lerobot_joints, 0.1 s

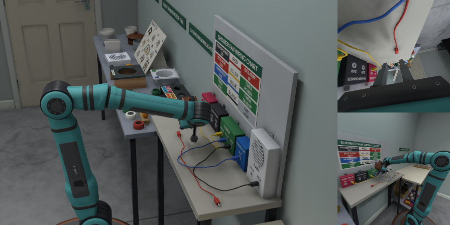R joints 2 -14 118 48 86 -106, 489 152 86, -8 74 -67, -99 -11 0, 32. Camera 137 -1502 1019, 14 88 -46, 99 -16 0
{"j1.pos": 1.8, "j2.pos": -13.8, "j3.pos": 118.1, "j4.pos": 47.8, "j5.pos": 86.3, "j6.pos": -106.3, "grip.pos": 29}

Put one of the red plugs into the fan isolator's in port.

{"j1.pos": 0.1, "j2.pos": -12.2, "j3.pos": 116.5, "j4.pos": 45.4, "j5.pos": 93.2, "j6.pos": -112.1, "grip.pos": 29}
